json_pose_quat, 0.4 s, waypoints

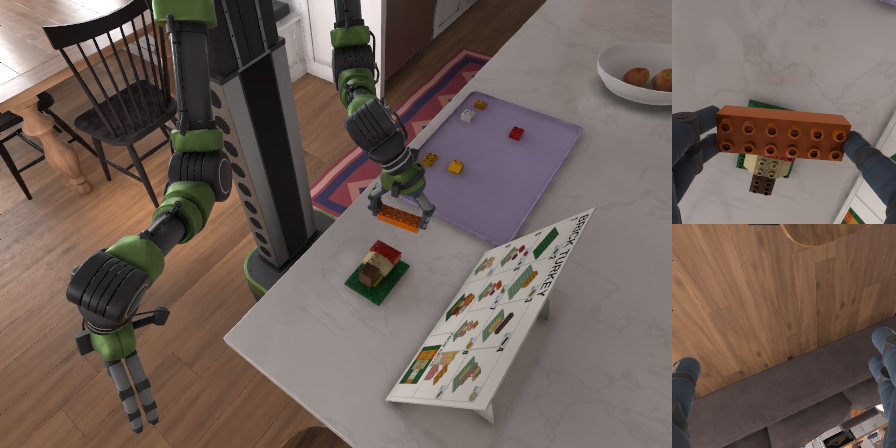R 387 -744 183, 27 -40 -88, 95 -6 32, 126, tips 0 -75 146, 12 74 147, -12 74 147. L 515 -152 134, 0 0 -100, 98 18 0, 89, tips 0 52 145, 12 -54 147, -12 -54 146. Base. Camera 827 -681 872, -43 45 -78, 78 63 -7
{"right": {"position": [0.387, -0.744, 0.183], "rotation": [0.246, 0.729, 0.638, -0.030], "gripper": 0.126, "thumb": [0.000, -0.075, 0.146], "index": [0.012, 0.074, 0.147], "middle": [-0.012, 0.074, 0.147]}, "left": {"position": [0.515, -0.152, 0.134], "rotation": [0.003, -0.641, -0.767, 0.000], "gripper": 0.089, "thumb": [0.000, 0.052, 0.145], "index": [0.012, -0.054, 0.147], "middle": [-0.012, -0.054, 0.146]}, "base": [0.000, 0.000, 0.000]}

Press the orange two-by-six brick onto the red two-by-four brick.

{"right": {"rotation": [0.249, 0.728, 0.638, -0.029]}, "left": {"position": [0.518, -0.207, 0.110], "rotation": [0.001, -0.701, -0.713, 0.002], "gripper": 0.075, "thumb": [0.000, 0.021, 0.142], "index": [0.012, -0.027, 0.146], "middle": [-0.012, -0.026, 0.146]}}
